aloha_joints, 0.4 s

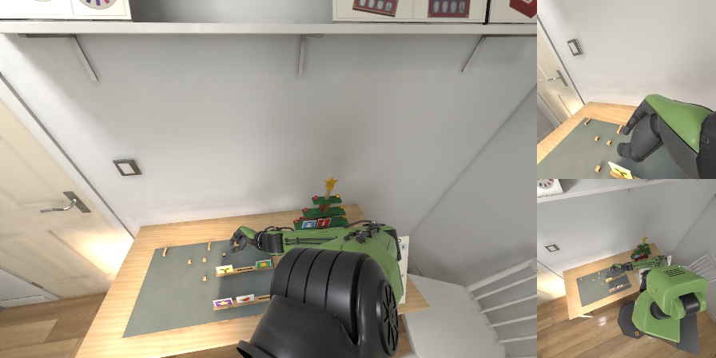R joints -34 51 112 -23 112, 410 -342 223, 50 51 -70, 71 -71 -1, 7, tips 15 31 124, 15 63 125, 6 43 74, -10 40 66. Torso joints 892. Base. Head -60 39. Camera 93 -75 879, 39 -68 -63, -87 -49 0
[-0.589, 0.896, 1.952, -0.407, 1.950, 0.08, 0.015, 0.031, 0.124, 0.015, 0.063, 0.125, 0.006, 0.043, 0.074, -0.010, 0.040, 0.066, 0.892, 0.000, 0.000, 0.000, -1.053, 0.677]

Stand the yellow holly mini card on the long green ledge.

[-0.450, 0.582, 1.623, -0.199, 1.691, 0.12, 0.015, 0.028, 0.124, 0.014, 0.066, 0.125, 0.006, 0.043, 0.074, -0.010, 0.040, 0.066, 0.892, 0.000, 0.000, -0.001, -1.051, 0.677]
